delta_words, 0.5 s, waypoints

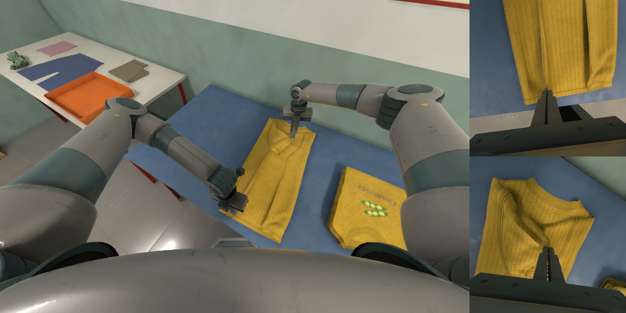R 317 648 572, 14 99 -8, 95 -16 -27, 3. L -3 669 175, 13 99 -6, 89 -14 -44, 2. Base. Head 0 56. Camera 711, 0 83 56, 100 0 0

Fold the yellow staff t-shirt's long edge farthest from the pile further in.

R right 14 down 24 near 5 tipnear 1 ccw 3 tipright 2 open 1 L right 7 down 12 near 3 tipnear 1 tipright 1 close 2 E501500
